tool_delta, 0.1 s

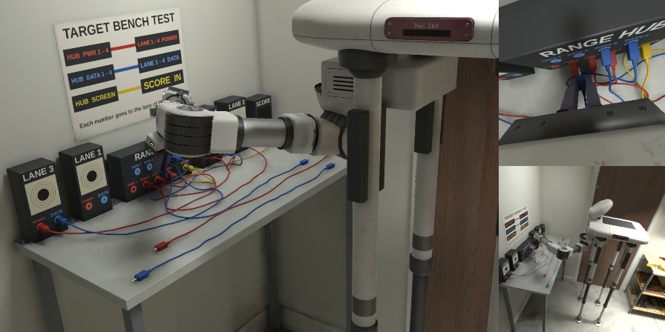R -284 513 1409, -34 90 28, 64 1 77, 15. Base. Camera 1450, -2 35 94, 100 7 0

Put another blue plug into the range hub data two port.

R510504505499501500485 B500500500
